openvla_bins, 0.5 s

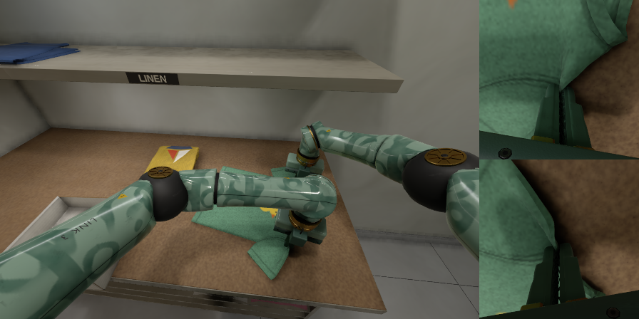R 206 92 669, -4 75 66, 95 22 -20, 4. L 137 227 509, -7 75 66, 95 24 -18, 3. Base. Head 6 40. Camera 516, 0 -76 -65

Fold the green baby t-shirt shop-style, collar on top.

123 126 120 127 129 127 7 122 125 120 127 131 126 6 128 128 128 128 128
